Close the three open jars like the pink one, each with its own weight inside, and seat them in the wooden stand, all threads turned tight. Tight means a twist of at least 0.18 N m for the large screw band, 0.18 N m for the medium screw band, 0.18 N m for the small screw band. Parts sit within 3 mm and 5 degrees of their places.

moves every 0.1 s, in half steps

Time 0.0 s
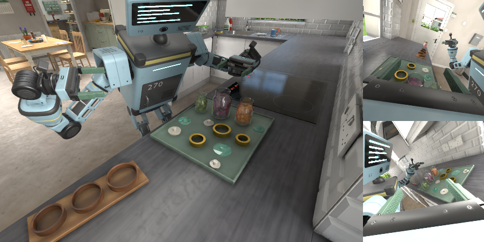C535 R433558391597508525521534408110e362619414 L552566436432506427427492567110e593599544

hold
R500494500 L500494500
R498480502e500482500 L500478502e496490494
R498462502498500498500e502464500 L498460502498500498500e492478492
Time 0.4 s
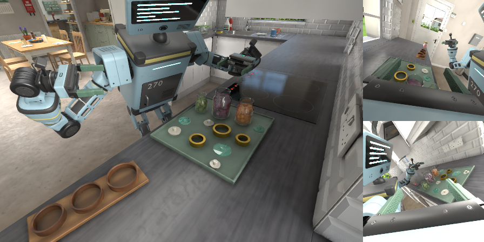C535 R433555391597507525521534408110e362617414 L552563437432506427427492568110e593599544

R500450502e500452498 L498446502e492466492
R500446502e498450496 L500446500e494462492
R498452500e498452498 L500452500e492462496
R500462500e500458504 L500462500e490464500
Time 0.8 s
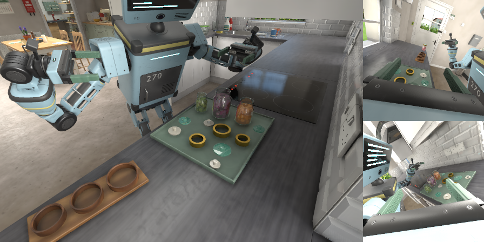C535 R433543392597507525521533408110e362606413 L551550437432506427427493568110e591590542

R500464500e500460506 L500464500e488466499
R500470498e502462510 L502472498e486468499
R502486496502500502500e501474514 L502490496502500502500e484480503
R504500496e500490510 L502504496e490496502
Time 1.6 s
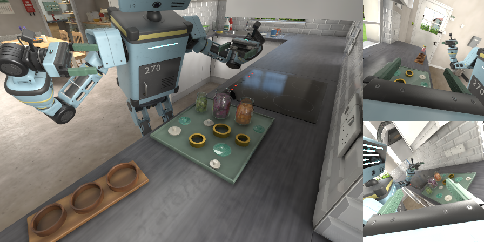C535 R433538391597508525521534408110e362599416 L552546436432506427427492568110e588584542

B502500505
B506498518
B512496536
B517495551
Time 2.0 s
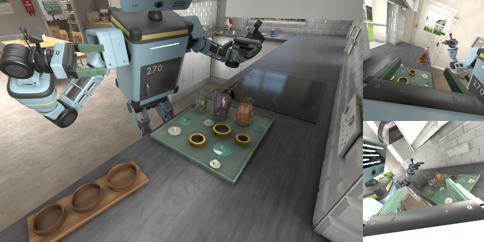C535 R443538387594508532528534410110e368599408 L558546441438506422422492562110e587584547

B520495558
B520495556
B516496546
B510497530
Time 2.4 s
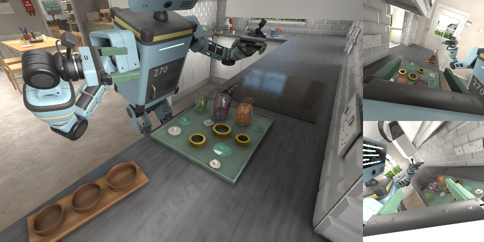C535 R466538378588508547542534416110e389599387 L571546449451506413413491549110e582584560

B504499512
hold
hold
hold
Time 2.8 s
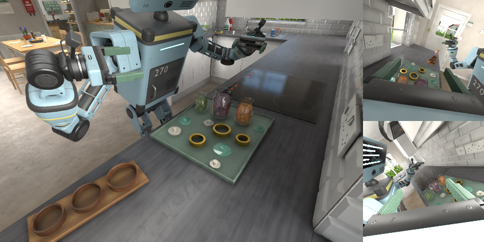C535 R467538378588508547542534416110e392599385 L571546451451506413413492548110e581584562

hold
hold
R500500500
hold
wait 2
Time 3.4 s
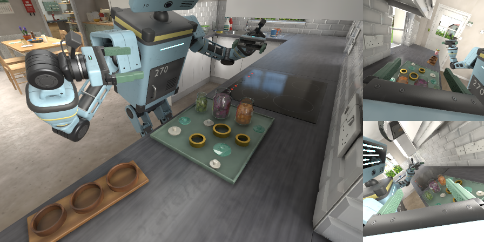C535 R467538378588508547542534416110e392599385 L571546450451506413413492548110e581584562

Le505478514
Le509458526
Le509452528
Le509454526
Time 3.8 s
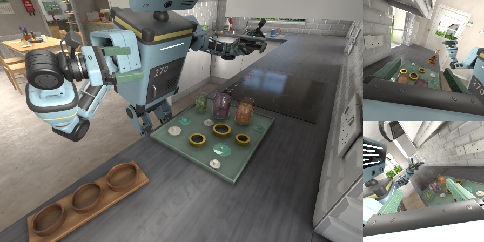C535 R467538378588508547542534416110e392599385 L571546450451506413413492548110e583577566

L500502500e507456522
Le505460518
Le503460516
hold
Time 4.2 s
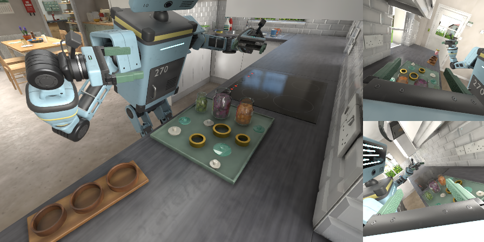C535 R467538378588508547542534416110e392599385 L571546450452506413413492548110e584568570

hold
hold
hold
hold
Re522512493
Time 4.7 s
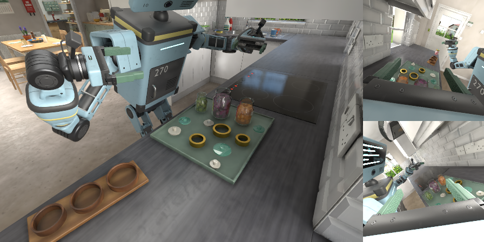C535 R467538378588508547542534416110e392599385 L571546450452506413413492548110e584567570

Re543520490 Le502494502
Re548520490
R500500500e550518492
R500502500500500500460e550516492 L500502502500500500492
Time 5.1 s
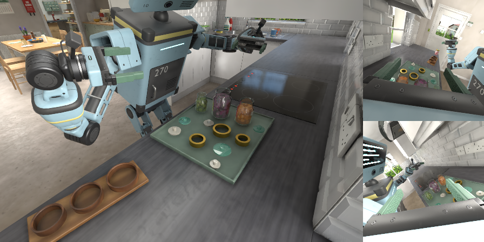C535 R467538378588507547542534416109e402603383 L571546450452506413413492548110e584566571

R512502507498500504460e537506490 L504510496500504500500
R531504517494500510460e515490485 L509526486502508498500
R557506529487500515460 L515548475504514496500
R576506538483500521462 L522566467504520492500
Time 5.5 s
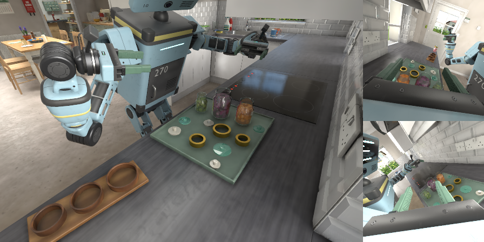C535 R476539383586518547540532414053e407601379 L574554447445509417417493555102e585570566

R586506544483500525500 L526578463506524492500
R590506544483500525500e516428447 L528580461506524492500
R586506542483500525500e531424445 L526576461504522490500
R580506542483500523500e534420450 L524572463504520490500
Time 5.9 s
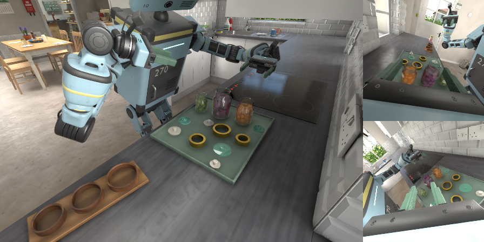C535 R495541392580541543534527410036e409586368 L579571438432515429427496569102e587577549

R574508539485500521500e554428456 L524570467504520492500
R572508537485500521500e596450464 L524570467504520492500
R576506540485500523500e619456473 L526570467504520492500
R582504542485500525500e625446484 L528568465502520492500
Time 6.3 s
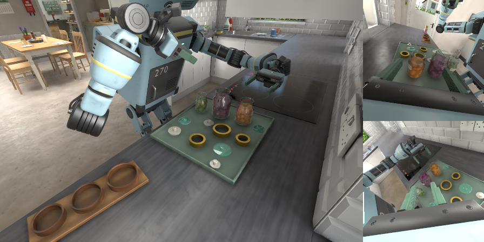C535 R512542401571559537530522407036e428573360 L585586431422521441439498579102e587580532

R582504544483500525500e617436491 L526568467502520490500
R578516542483500527500e608438503 L519558473502516492500
R572526537483500529500 L515540481502512494500
R557546529483498529500 L510522490
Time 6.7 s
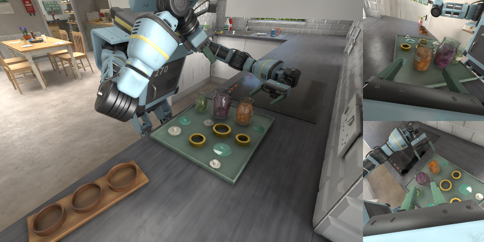C535 R528547410556578529527516405036e452560361 L588597425417525451449500586102e584577512

R539570522483498529500e551482514 L504510496
R520588511483500529500e522486505
R502598500483500529500e508502502
R494604496485500529500e504512502 L500500500500500500500
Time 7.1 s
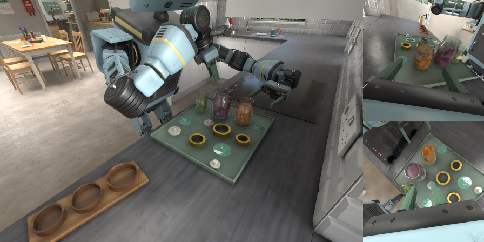C535 R531567411536591518524509403036e459558362 L588598425417526451449500586102e584577511

R494606498487500527500e502506502
R494606498487500527500e508512504
R492604496485500529500e518520511
R492604498485498529500e520510511
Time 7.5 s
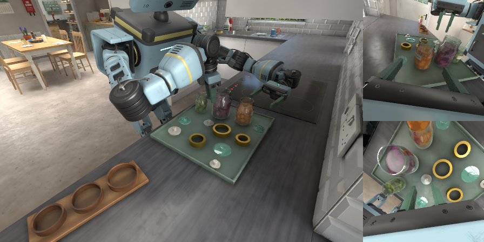C535 R530591411515599507523504403036e462561364 L588598425417526451449500586102e584577511

R494596498487498525500e522504511
R496578496491500522500e520512511
R496554498493500516500 L500500500
R498528500496500508500
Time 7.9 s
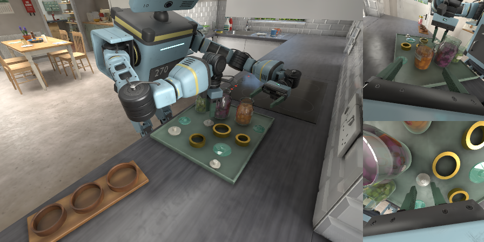C535 R529606410500600500523500403036e466563366 L588598425417526451449500586102e584577511

hold
hold
hold
R500514500
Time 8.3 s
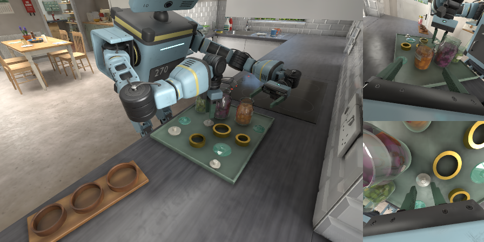C535 R529606410500600500523500403036e466564366 L588598425417526451449500586102e584577511

R500530500
R500536500
R500532502
R500528502
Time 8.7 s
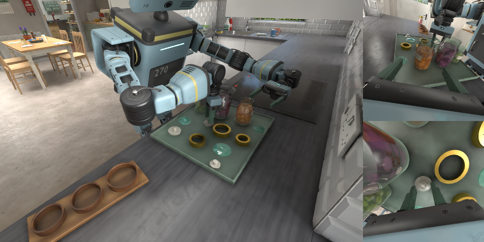C535 R529614410500600500523500403036e465567367 L588598425417526451449500586102e584577511

R502522502
R502512500
hold
hold
hold
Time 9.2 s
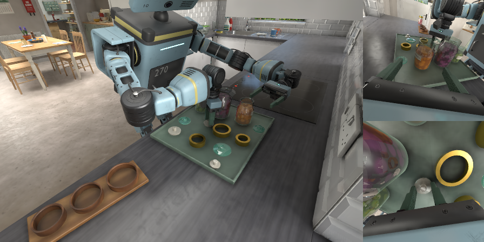C535 R529616410500600500523500403036e465569367 L588598425417526451449500586102e584577511

R500500500500500500494
hold
R500500500500500500494
hold
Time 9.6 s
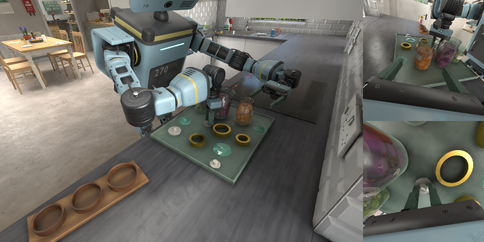C535 R529616410500600500523500403024e465569367 L588598425417526451449500586102e584577511

R500500500500500500494
hold
R500500500500500500494
hold
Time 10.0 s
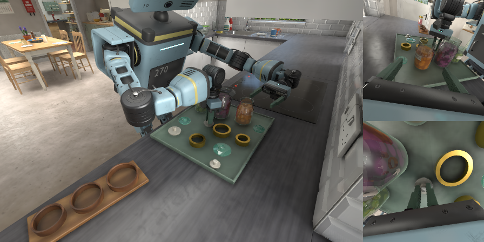C535 R529616410500600500523500403014e465569367 L588598425417526451449500586102e584577511

R500500500500500500495
hold
R500488500500500500495
R502466500
R508438500500498500500
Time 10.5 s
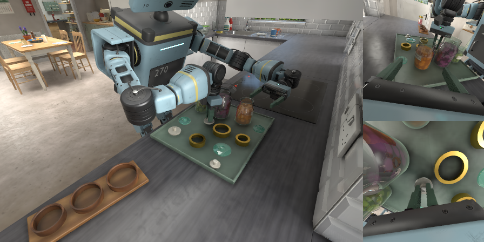C535 R529613410500600500523500403014e465567367 L588598425417526451449500586102e584577511

R516416503500496500500e524442499
R528406503500494500500e532418503
R540406502500494500500e536406512
R558420503500494500500e545424524
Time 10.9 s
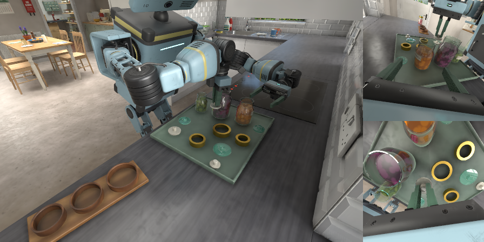C535 R535593410500600500527500404014e472551368 L589598425417526451449500586102e584577511

R580444506500494500500
R594470506500494500500
R598486504500494500500
R586498504500494498500
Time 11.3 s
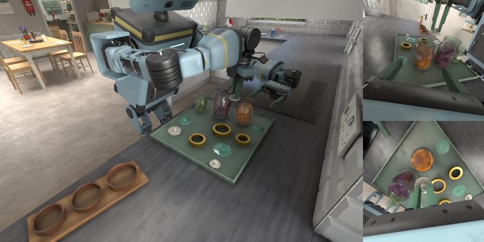C535 R557585412499600501532501405014e486544379 L589598425417526451449500586102e584577511

R564502503
R538502502
R516502499
hold
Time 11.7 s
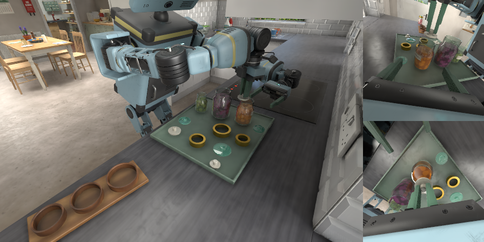C535 R564585412500600500533500406014e492543385 L588598425417526451449500586102e584577511

R500500500500498500500
hold
hold
R512502505
